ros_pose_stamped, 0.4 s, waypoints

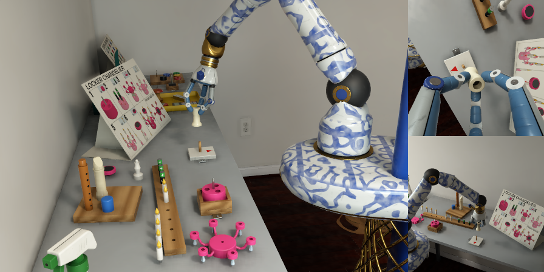R 511 -214 164, 26 25 -93, 82 -57 7, 22, tips 0 -19 146, 16 9 146, -17 10 146. Camera 246 1168 623, 16 -92 -37, -99 -16 -3
pose: {position: {x: 0.5107, y: -0.2138, z: 0.1639}, orientation: {x: -0.867, y: -0.463, z: -0.177, w: 0.052}}
gripper: {position: 0.0223}
thumb: {thumb_x: 0.0000, thumb_y: -0.0187, thumb_z: 0.1458}
index: {index_x: 0.0164, index_y: 0.0090, index_z: 0.1461}
middle: {middle_x: -0.0175, middle_y: 0.0098, middle_z: 0.1463}

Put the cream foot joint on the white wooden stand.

pose: {position: {x: 0.5090, y: -0.2179, z: 0.1464}, orientation: {x: -0.865, y: -0.466, z: -0.176, w: 0.052}}
gripper: {position: 0.0079}
thumb: {thumb_x: 0.0000, thumb_y: -0.0121, thumb_z: 0.1428}
index: {index_x: 0.0061, index_y: 0.0033, index_z: 0.1412}
middle: {middle_x: -0.0065, middle_y: 0.0037, middle_z: 0.1411}
